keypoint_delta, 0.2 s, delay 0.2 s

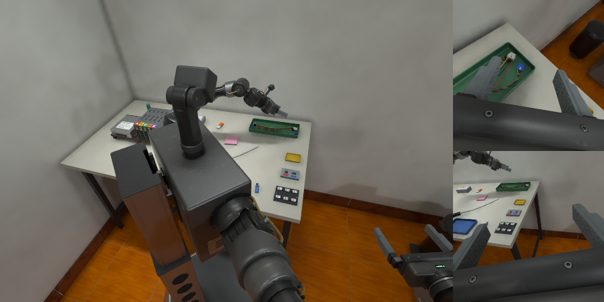R 400 556 307, 1 19 98, 100 -7 0, 110. L 260 713 1128, 78 57 25, 31 0 -95, 70. Base. Camera 910, -4 66 75, 100 6 0

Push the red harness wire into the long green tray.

R500500500501500501501500501 L499497498501500501499501501
